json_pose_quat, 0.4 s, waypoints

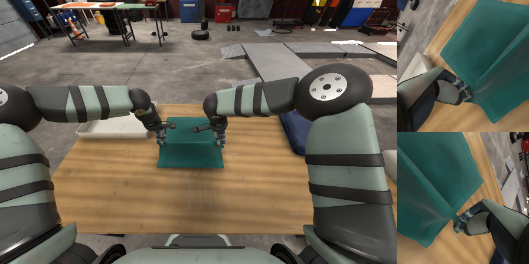R 486 -91 879, -40 -19 -90, 92 -8 -39, 0, tips 12 32 105, 18 43 106, 2 43 107, -10 38 102. L 489 157 880, -39 -1 -92, -92 -1 39, 0, tips 12 -31 105, 18 -43 106, 2 -39 106, -11 -39 102. Base. Head 0 50. Camera 132 1 1377, 64 0 -77, 0 -100 0
{"right": {"position": [0.486, -0.091, 0.879], "rotation": [0.069, -0.704, -0.673, 0.215], "gripper": 0.000, "thumb": [0.012, 0.032, 0.105], "index": [0.018, 0.043, 0.106], "middle": [0.002, 0.043, 0.107], "ring": [-0.010, 0.038, 0.102]}, "left": {"position": [0.489, 0.157, 0.880], "rotation": [0.142, 0.696, -0.690, -0.138], "gripper": 0.000, "thumb": [0.012, -0.031, 0.105], "index": [0.018, -0.043, 0.106], "middle": [0.002, -0.039, 0.106], "ring": [-0.011, -0.039, 0.102]}, "base": [0.000, 0.000, 0.000], "head": [-0.002, 0.871]}

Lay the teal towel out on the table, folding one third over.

{"right": {"position": [0.508, -0.092, 0.840], "rotation": [0.094, -0.701, -0.672, 0.221], "thumb": [0.016, 0.060, 0.091], "index": [0.015, 0.026, 0.098], "middle": [0.004, 0.032, 0.101]}, "left": {"position": [0.510, 0.158, 0.842], "rotation": [0.155, 0.694, -0.686, -0.154], "thumb": [0.016, -0.056, 0.093], "index": [0.016, -0.026, 0.098], "middle": [0.004, -0.031, 0.100]}, "head": [-0.004, 0.869]}
